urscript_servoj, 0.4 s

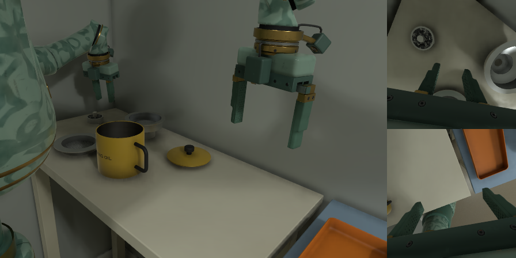R joints 88 48 -106 107 -123 88 -145, 416 -228 246, 0 0 -100, 0 -100 0, 110. L joints 18 10 26 87 139 121 141, 419 455 118, 12 8 -99, 49 -87 -1, 42. Torso joints 536. Base. Camera 42 -514 417, 58 73 -37, 79 -61 6
servoj([1.5434, 0.8356, -1.8455, 1.8751, -2.1444, 1.5297, -2.5277]) # right
rq_move(0) # right
servoj([0.3106, 0.1739, 0.4520, 1.5158, 2.4299, 2.1135, 2.4564]) # left
rq_move(157) # left
set_torso([0.536])
set_base([0.000, 0.000, 0.0000])

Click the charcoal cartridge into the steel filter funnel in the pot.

servoj([1.5436, 0.8369, -1.8456, 1.8750, -2.1438, 1.5294, -2.5290]) # right
servoj([0.4406, 0.1668, 0.7638, 1.2610, 2.4380, 1.7830, 2.4935]) # left
set_base([0.000, 0.000, -0.0005])
